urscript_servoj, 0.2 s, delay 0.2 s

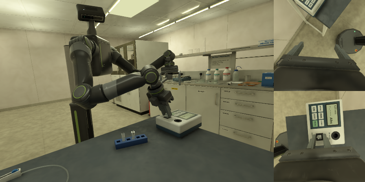R joints 18 39 92 -123 88 -37, 553 -372 83, 31 31 -90, 71 -71 0, 24. L joints 53 -14 70 20 -111 108, 598 -60 177, -2 -40 -92, -97 21 -8, 110. Torso joints 800. Camera 524 -994 299, -16 97 -17, 99 15 -6
servoj([0.3200, 0.6857, 1.6019, -2.1538, 1.5349, -0.6410]) # right
rq_move(200) # right
servoj([0.9203, -0.2396, 1.2224, 0.3533, -1.9347, 1.8771]) # left
rq_move(0) # left
set_torso([0.800])

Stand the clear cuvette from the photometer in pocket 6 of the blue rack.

servoj([0.3220, 0.6850, 1.5976, -2.1535, 1.5352, -0.6430]) # right
rq_move(234) # right
